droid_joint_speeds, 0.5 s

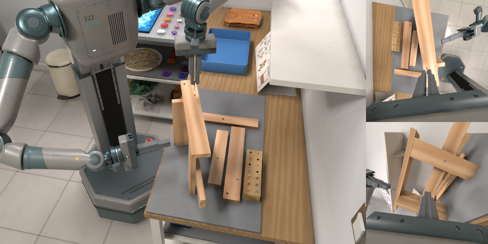R joints 39 44 -74 107 -8 17 -48, 529 11 948, 25 97 -1, 22 -7 -97, 0. L joints 120 38 -108 122 -69 80 51, 484 163 1144, -1 1 -100, -45 -89 0, 6. Torso joints 770. Base. Camera 1206 -343 1818, -60 38 -71, 54 84 -1

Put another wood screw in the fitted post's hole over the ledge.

[-0.22, -0.26, 0.22, 0.00, 0.10, -0.37, 0.01, 1.00, 0.00, 0.00, 0.00, 0.00, 0.00, 0.00, 0.00, 1.00, 0.000, 0.000, 0.000, 0.000]
